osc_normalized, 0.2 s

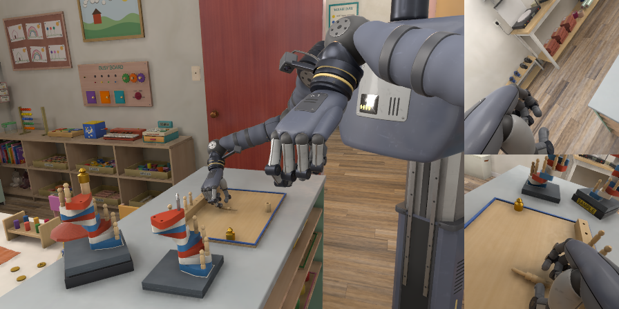R 196 -570 21, -17 31 -93, 88 48 0, 12, tips 17 28 106, 17 66 108, 7 44 75, -10 40 66, -21 39 60. L 453 114 353, 0 0 -100, -98 -18 0, 9, tips 18 -30 106, 18 -64 107, 7 -44 74, -10 -40 66, -22 -39 59. Base. Camera 782 494 541, -49 -83 -26, -85 52 -5

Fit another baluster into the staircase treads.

[0.001, -0.001, -0.067, 0.000, 0.000, 0.000, 0.75, 0.000, 0.000, 0.000, 0.000, 0.000, 0.000, 0.000, 0.000, 0.000, 0.000, 0.000, 0.000, 0.000, 0.000, 0.000, 0.000, 0.000, 0.000, 0.000, 0.000, 0.000, 0.80, 0.000, 0.000, 0.000, 0.000, 0.000, 0.000, 0.000, 0.000, 0.000, 0.000, 0.000, 0.000, 0.000, 0.000, 0.000, 0.000, 0.000, 0.000]
